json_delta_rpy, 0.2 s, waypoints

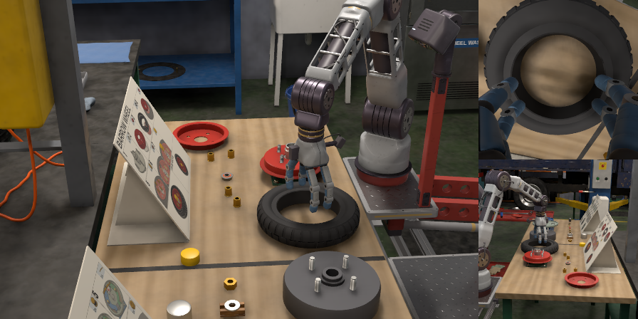R 626 422 83, 0 0 -100, -35 94 0, 101, tips 18 -61 147, 18 56 147, -18 56 147, -18 -57 147. Base. Camera 868 1739 866, -5 -89 -46, -100 6 -1

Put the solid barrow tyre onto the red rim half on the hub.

{"arm": {"position": {"x": -0.5, "y": -0.1, "z": -4.5}, "rotation": {"roll": 0.1, "pitch": 0.0, "yaw": 0.0}, "grip": 0.83, "thumb": {"thumb_x": 0.0, "thumb_y": 0.4, "thumb_z": -0.7}, "index": {"index_x": 0.0, "index_y": 3.3, "index_z": -0.6}, "middle": {"middle_x": 0.0, "middle_y": 3.2, "middle_z": -0.6}, "ring": {"ring_x": 0.0, "ring_y": -3.3, "ring_z": -0.6}}, "base": {"forward": 0.0, "left": 0.1, "turn_left": 0.0}}
